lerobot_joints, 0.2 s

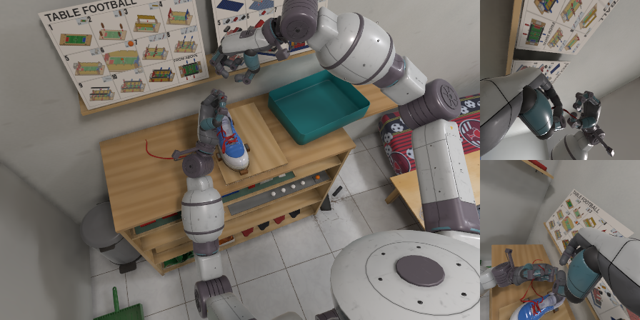R joints 136 29 -67 88 92 -72 15, 792 51 1239, 7 17 -98, 65 74 18, 5, tips 24 40 133, 27 77 135, 8 54 93. L joints 65 10 -11 99 139 -31 32, 787 76 1176, -24 -53 82, -96 25 -12, 0, tips 25 -49 133, 28 -65 135, 9 -56 79. Torso joints 315. Base. Camera 176 271 1826, 51 -20 -84, -37 -93 0
{"right_j1.pos": 135.8, "right_j2.pos": 29.2, "right_j3.pos": -67.0, "right_j4.pos": 88.1, "right_j5.pos": 91.8, "right_j6.pos": -72.0, "right_j7.pos": 15.2, "right_grip.pos": 4, "right_thumb_x.pos": 24.2, "right_thumb_y.pos": 40.5, "right_thumb_z.pos": 132.9, "right_index_x.pos": 26.7, "right_index_y.pos": 76.6, "right_index_z.pos": 135.4, "right_middle_x.pos": 8.1, "right_middle_y.pos": 54.2, "right_middle_z.pos": 92.7, "left_j1.pos": 64.9, "left_j2.pos": 10.4, "left_j3.pos": -10.8, "left_j4.pos": 99.4, "left_j5.pos": 138.6, "left_j6.pos": -31.0, "left_j7.pos": 32.0, "left_grip.pos": 0, "left_thumb_x.pos": 24.6, "left_thumb_y.pos": -49.4, "left_thumb_z.pos": 132.9, "left_index_x.pos": 27.9, "left_index_y.pos": -64.5, "left_index_z.pos": 135.4, "left_middle_x.pos": 8.9, "left_middle_y.pos": -55.6, "left_middle_z.pos": 78.8, "t1.pos": 315.1, "forward.pos": 0.0, "left.pos": 0.0, "turn_left.pos": 0.0}

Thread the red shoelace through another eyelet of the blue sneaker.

{"right_j1.pos": 135.9, "right_j2.pos": 28.5, "right_j3.pos": -67.6, "right_j4.pos": 89.4, "right_j5.pos": 90.6, "right_j6.pos": -72.1, "right_j7.pos": 15.4, "right_grip.pos": 2, "right_thumb_x.pos": 24.2, "right_thumb_y.pos": 42.5, "right_thumb_z.pos": 131.9, "right_index_x.pos": 26.7, "right_index_y.pos": 73.6, "right_index_z.pos": 134.4, "right_middle_x.pos": 8.1, "right_middle_y.pos": 54.2, "right_middle_z.pos": 91.7, "left_j1.pos": 64.9, "left_j2.pos": 10.4, "left_j3.pos": -10.8, "left_j4.pos": 99.5, "left_j5.pos": 138.6, "left_j6.pos": -31.0, "left_j7.pos": 32.0, "left_grip.pos": 0, "left_thumb_x.pos": 25.5, "left_thumb_y.pos": -58.6, "left_thumb_z.pos": 128.2, "left_index_x.pos": 29.8, "left_index_y.pos": -56.1, "left_index_z.pos": 130.2, "left_middle_x.pos": 8.9, "left_middle_y.pos": -55.4, "left_middle_z.pos": 79.0, "t1.pos": 315.1, "forward.pos": 0.0, "left.pos": 0.2, "turn_left.pos": 0.0}
